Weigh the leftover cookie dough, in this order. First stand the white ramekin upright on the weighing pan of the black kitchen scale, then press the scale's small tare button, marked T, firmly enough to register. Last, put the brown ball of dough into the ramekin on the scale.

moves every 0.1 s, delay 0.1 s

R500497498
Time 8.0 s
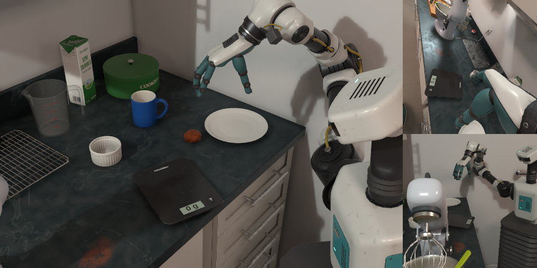C535 R515635490500600500400500491096t515488623i521606624m504606625r487607622l472604602e595635525

R493498500500501499500
R482500504500502497500
R469504509500504496500
R460507512500505496500
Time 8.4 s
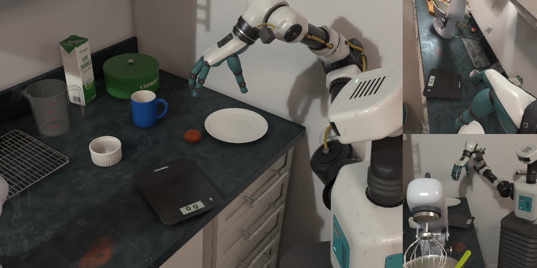C535 R511636492503600500400503493096t515488623i521606624m504606625r487607622l472604602e596631524

R455511514499506497500
R455513515499506497500
R455515515498506498500
R456516515499506499500
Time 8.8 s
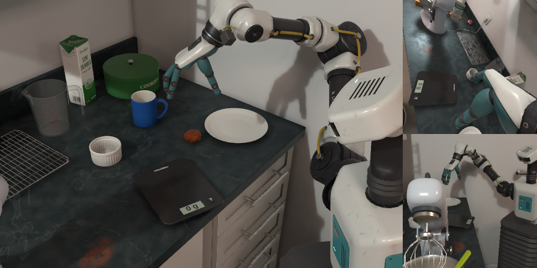C535 R495641498508600498400508500096t515488623i521606624m504606625r487607622l472604602e590619519

R457517514498507501500
R457518514498507501500
R457520514498507502500
R457521515498506502500
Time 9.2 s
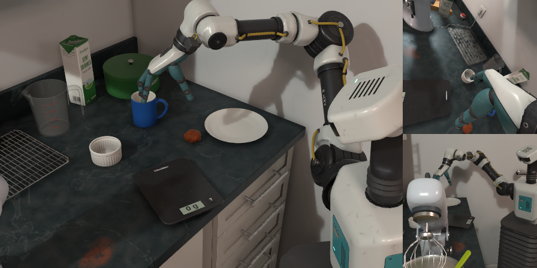C535 R478648504509599494401509508096t515488623i521606624m504606625r487607622l472604602e580611515

R456522514497507502500
R456522514497507502500
R454524513497507503500
R454524513497506503500
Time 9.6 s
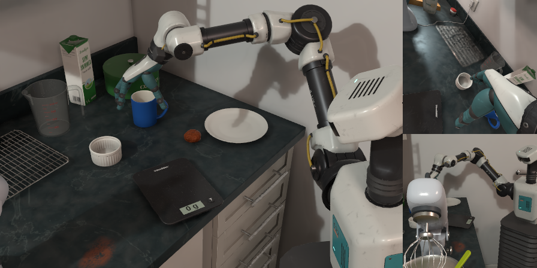C535 R460658509507599490402508516096t515488623i521606624m504606625r487607622l472604602e565605508

R454526513497507502500
R455528511497507502500
R460532509497507502500
R466536506497506502500
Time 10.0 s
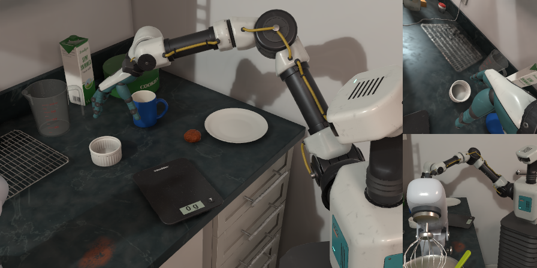C535 R442669514504599485403507524096t515488623i521606624m504606625r487607622l472604602e545603499

R475535503497505501500
R483529499498503501500
R491518498
R498508498
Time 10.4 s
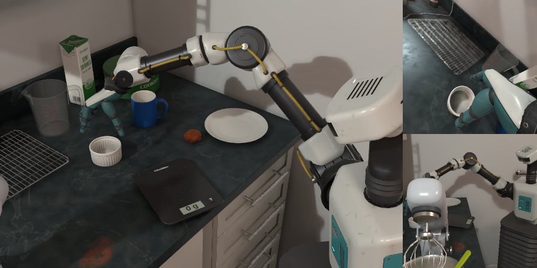C535 R432682515502598482405508529096t515488623i521606624m504606625r487607622l472604602e530610493

hold
hold
hold
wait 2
R502497498
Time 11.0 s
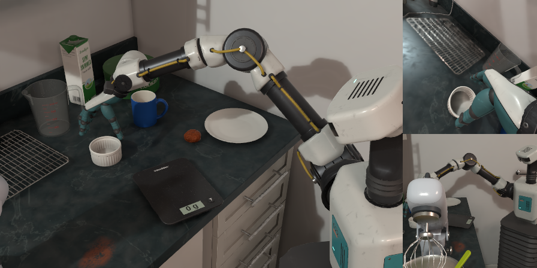C535 R432684515502598482405507529096t515488623i521606624m504606625r487607622l472604602e528611493

R503496498
R503496498
R503497498
hold
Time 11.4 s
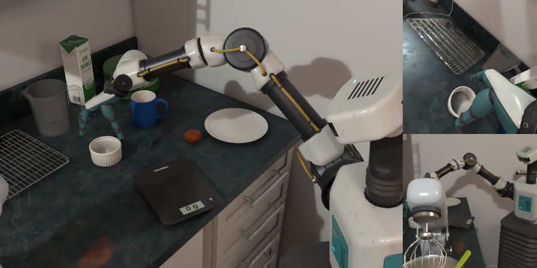C535 R432683515502598482405507529096t515488623i521606624m504606625r487607622l472604602e529611493

hold
R504507499
R505516499
R506524498
R504525499
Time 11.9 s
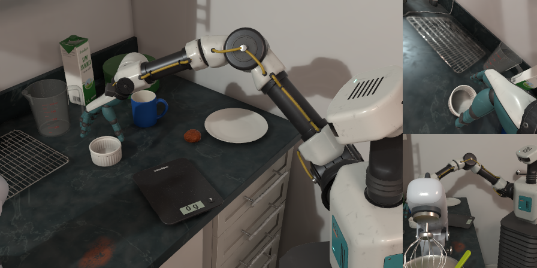C535 R433686515502598482405507529096t515488623i521606624m504606625r487607622l472604602e529611494

R503522498
R502516499
R502507498
hold
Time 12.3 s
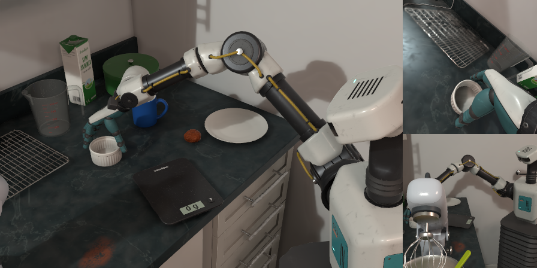C535 R433695515502598482405507529096t515488623i521606624m504606625r487607622l472604602e528614495

hold
hold
hold
Rt500511501i500489501m500488500r500488500l500491504
hold
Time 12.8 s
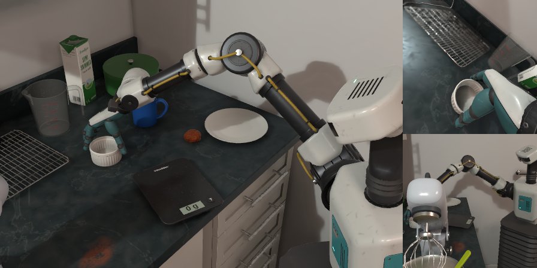C535 R433696515502598482405507529096t515490624i521603625m504603625r488604622l472602603e527614495

Rt500509501i500489500m500488500r500489500l500493503
Rt500499500i500504500m500499500l500496502
Rt500509502i500497501m500499500r500497500
Rt500519502i500492501m500497500r500498500
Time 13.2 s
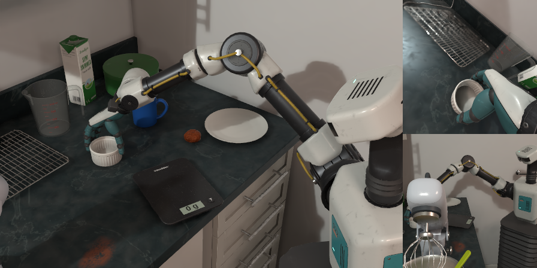C535 R433696515502598482405507529087t515495624i521598625m504596625r488593622l472594607e527615495

Rt501526501i500486501m500494500
Rm500493500
R502492499t501522500m500492500r500497500
R503481499i499488501
R506469496500496500500t500521500
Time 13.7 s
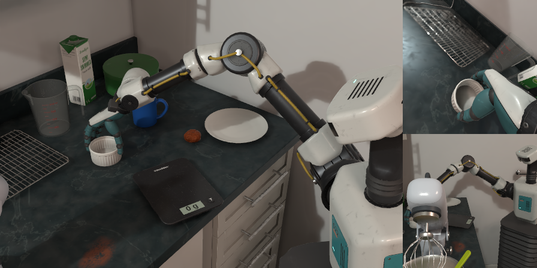C535 R433696515502598482405507529081t516500625i522596625m504597625r487592622l472593608e527614495

R511462492500490500500
R518465487500484500500
R525474483500481500500
R532485479500479500500
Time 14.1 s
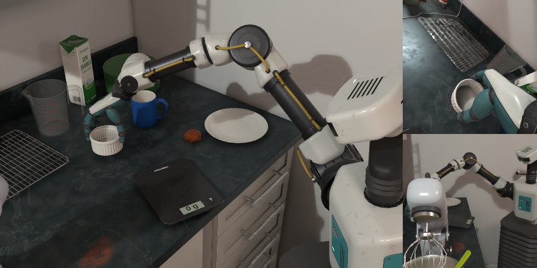C535 R436684513504598482402507518081t516500625i521596625m504597625r487592622l472593608e532610496

R534492477500479500500
R535495476500478500500
R535496476500479500500
R535497477499479500500
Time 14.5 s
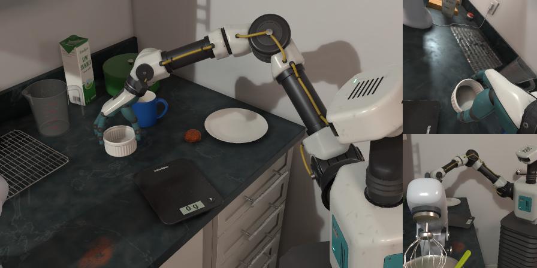C535 R448681504508598484401507490081t516500625i521596625m504597625r487592622l472593608e544607502

R535497476499479499500
R535497477500479499500
R534496476500479500500t499521501m501492500r501497500
R534496476500479500500
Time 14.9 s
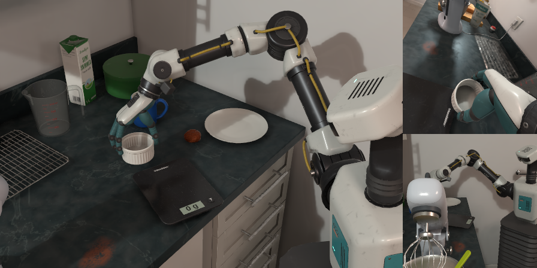C535 R461680496513598487408507463081t516500625i521596625m504597625r487592622l472593608e554608508

R534496476500479500500
R534500477500479499500
R533504478500479499500
R527511482500481499500
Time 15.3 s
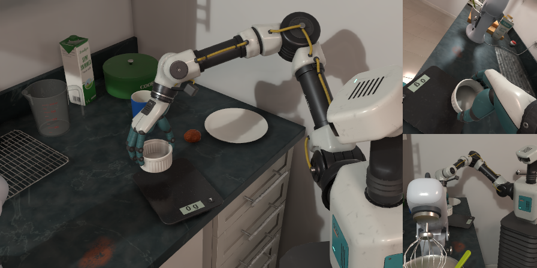C535 R476680486516598492424507435081t515500625i521595625m504596625r488592622l472593608e562612514

R518517488499486500500
R509517494499492500500
hold
hold
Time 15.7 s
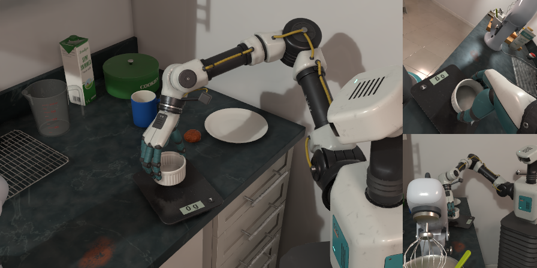C535 R482686482518598494436507424081t515500625i521595625m504596625r488592622l472593608e563617517

hold
hold
R501498499
R501502499
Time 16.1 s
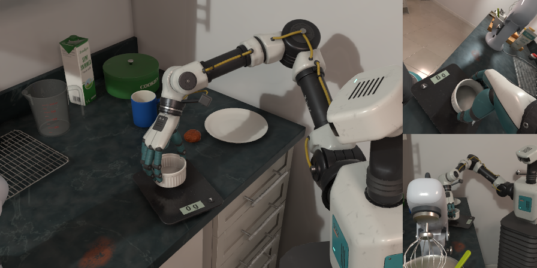C535 R482687482518598494436507423081t515500625i521595625m504596625r488592622l472593608e563617518

R501508499
R501511499
R501510499
R500506499
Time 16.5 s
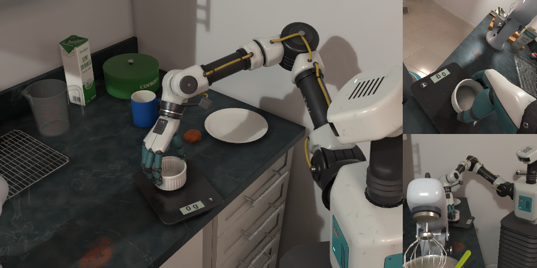C535 R482690482518598494436507423081t515500625i521595625m504596625r488592622l472593608e563620519

hold
hold
hold
hold
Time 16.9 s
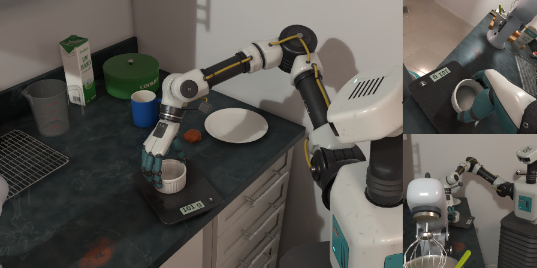C535 R482692482518598494436507423081t515499625i522595625m504596625r488592622l472593608e562622520

hold
hold
hold
R501499500
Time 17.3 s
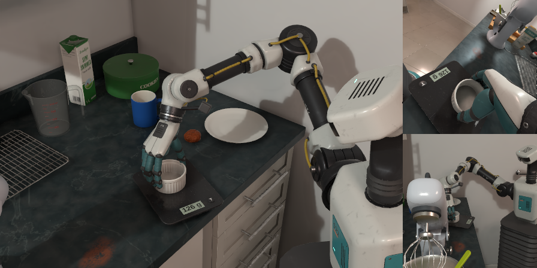C535 R482692482518598494436507423081t515499625i522595625m504596625r488592622l472593608e562622520

Rt501521500r500497500
hold
R501498499
hold
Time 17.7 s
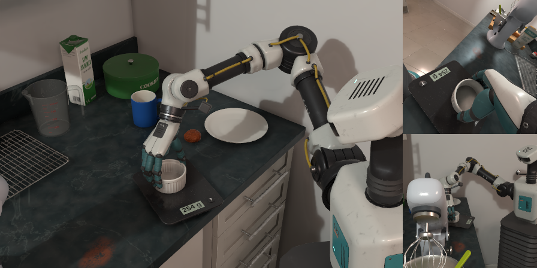C535 R482692482518598494436507423081t515500625i522595625m504596625r488592621l472593608e562623520

Rt500510501i499494501m500496500r500498500
Rt499500500i500500501m500500501r500501500
R501496499t500498500i500502500m500502500r500502500l500502499
R501494499t500497500i500504500m500504500r500505500l500504498
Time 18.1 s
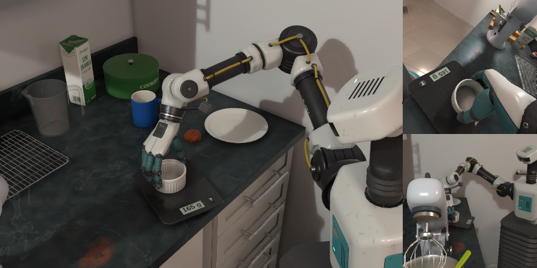C535 R482692482518598494436507423083t515498624i522596625m504597625r487592621l472593608e562622520

R501487499t500491499i500506499m500510499r500514500l500512494
R501477499t500490498i500506499m500508500l500511494
R506467495503499497500t500493499i500505499l500507496
R516462487509497492500l500501500
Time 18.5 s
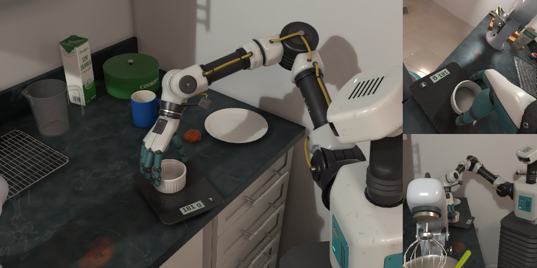C535 R482688482518598494436507423096t515490623i522603625m504606625r487604622l472604603e562618518

R530468483513495488500r500501500l501498502
R544482485513493487500t500501500i499500500l500498501
R553496488510491489500l500499500
R554503486507489493500
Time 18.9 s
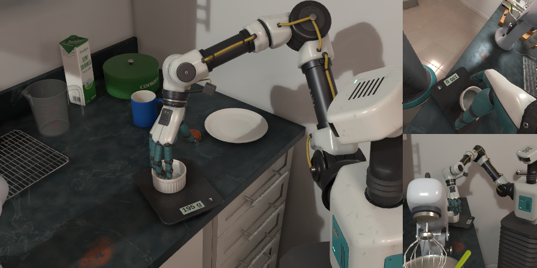C535 R492676477530595509443526422096t515487623i521606624m504607625r487607621l472603603e564600504

R541512478503488497500
R520525468498488500500l499504498
R503528469496491501500
R497517481
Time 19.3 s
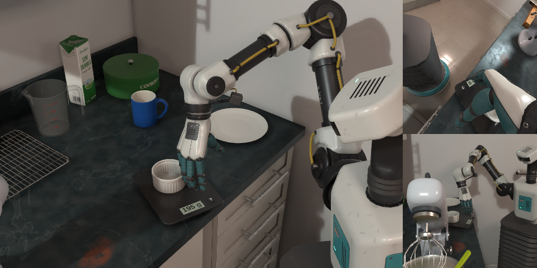C535 R508681471533592519457533416096t515487622i521606624m504607625r487607622l472601604e570599503

hold
R500499499
hold
hold
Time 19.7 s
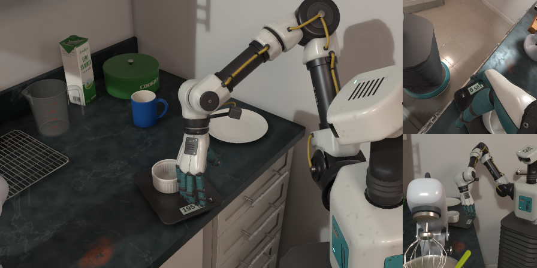C535 R507686466532593518460530413096t515487623i521606624m504607625r487607622l472605602e565596499

hold
hold
R500497498
R500497498
